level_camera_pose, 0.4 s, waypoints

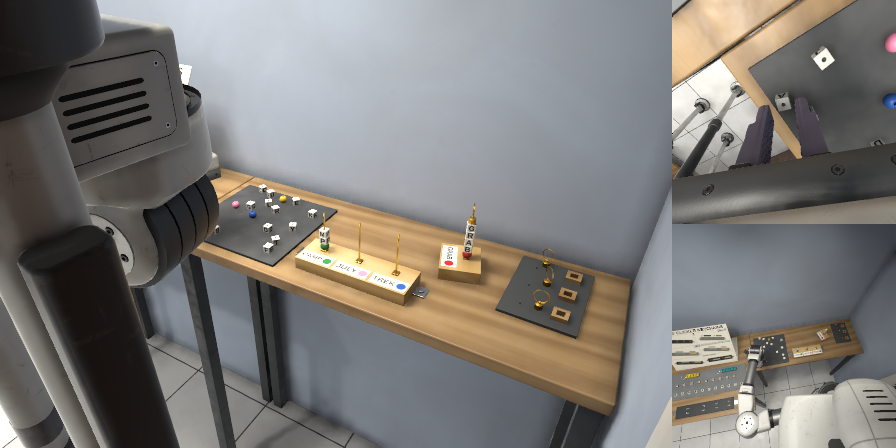R -277 481 821, 1 100 -1, 74 0 67, 23. Base. Camera 1323, 0 52 85, 100 1 0
R431620455501600499574500567023 B500500500

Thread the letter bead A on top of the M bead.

R431625455500600500571500570023
